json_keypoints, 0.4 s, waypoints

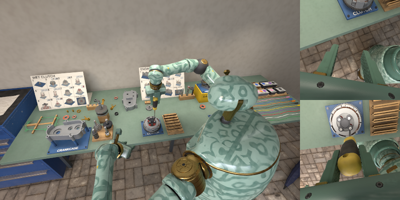R 465 6 285, 1 -1 -100, -51 -86 0, 32. L 403 274 174, 23 -63 -74, -94 -34 1, 42. Base. Camera 34 467 865, 54 -52 -67, -70 -71 -1
{"right": {"points": [463.2, 6.5, 405.0, 478.2, 28.3, 285.0, 451.7, -16.7, 284.9]}, "left": {"points": [376.4, 350.1, 263.1, 374.2, 263.5, 174.4, 432.7, 284.7, 174.1]}, "base": [0.0, 0.0, 0.000]}

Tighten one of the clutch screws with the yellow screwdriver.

{"right": {"points": [462.7, 7.0, 392.9, 476.2, 23.8, 273.0, 452.6, -11.5, 272.9]}, "left": {"points": [376.4, 350.1, 263.3, 374.2, 263.5, 174.6, 432.7, 284.7, 174.3]}, "base": [-0.1, -0.1, 0.000]}
